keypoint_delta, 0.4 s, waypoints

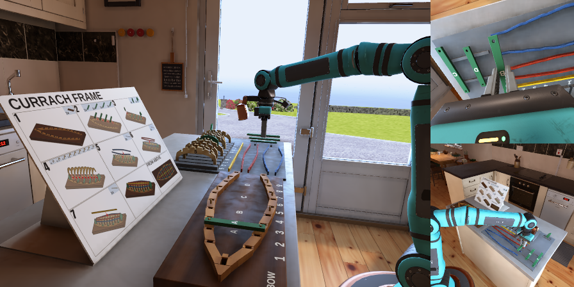R 214 241 1211, 0 100 0, -21 0 -98, 14. Camera 309, 1 23 97, 100 -3 0

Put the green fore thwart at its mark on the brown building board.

R466478350496501485502501512
